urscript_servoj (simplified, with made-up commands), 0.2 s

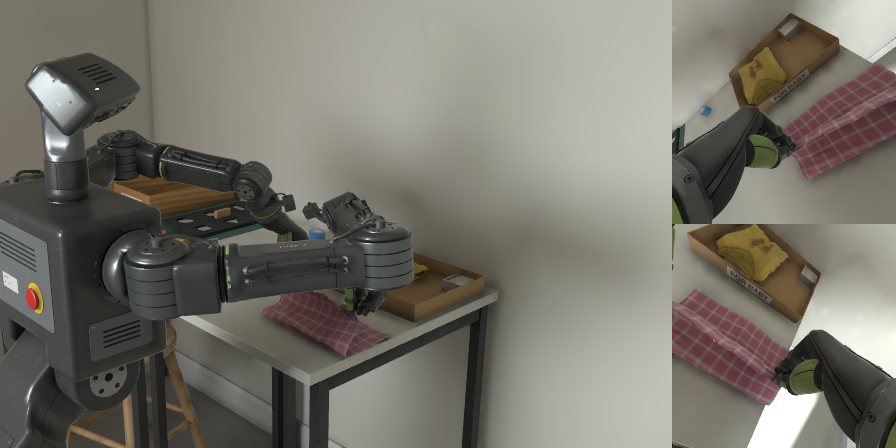R joints 95 40 -98 100 71 -69 66, 531 -137 87, -18 8 -98, 98 0 -18, 0, tips 14 37 125, 19 50 125, 3 48 125, -13 47 122, -28 49 109. L joints 96 29 -99 93 72 -68 66, 545 75 89, -17 -4 -98, -98 7 17, 0, tips 15 -45 123, 24 -47 125, 3 -48 125, -12 -47 122, -27 -49 110. Torso joints 302. Base. Camera -580 -1181 753, 68 67 -31, 71 -71 2
right: servoj([1.6654, 0.6936, -1.7071, 1.7370, 1.2407, -1.2097, 1.1601])
right: rq_move(255)
right: set_thumb([0.014, 0.037, 0.125])
right: set_index([0.019, 0.050, 0.125])
right: set_middle([0.003, 0.048, 0.125])
right: set_ring([-0.013, 0.047, 0.122])
right: set_little([-0.028, 0.049, 0.109])
left: servoj([1.6830, 0.5096, -1.7305, 1.6248, 1.2499, -1.1937, 1.1509])
left: rq_move(255)
left: set_thumb([0.015, -0.045, 0.123])
left: set_index([0.024, -0.047, 0.125])
left: set_middle([0.003, -0.048, 0.125])
left: set_ring([-0.012, -0.047, 0.122])
left: set_little([-0.027, -0.049, 0.110])
set_torso([0.302])
set_base([0.000, 0.000, 0.0000])

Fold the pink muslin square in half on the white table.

right: servoj([1.6423, 0.6761, -1.7103, 1.6892, 1.2303, -1.1892, 1.1455])
right: set_thumb([0.018, 0.063, 0.115])
right: set_index([0.019, 0.037, 0.120])
right: set_middle([0.004, 0.043, 0.123])
right: set_ring([-0.013, 0.048, 0.122])
left: servoj([1.6584, 0.4854, -1.7325, 1.5668, 1.2427, -1.1702, 1.1250])
left: set_thumb([0.018, -0.064, 0.115])
left: set_index([0.020, -0.036, 0.120])
left: set_middle([0.004, -0.042, 0.122])
left: set_ring([-0.012, -0.048, 0.122])
left: set_little([-0.027, -0.049, 0.109])
set_base([0.000, 0.000, -0.0002])
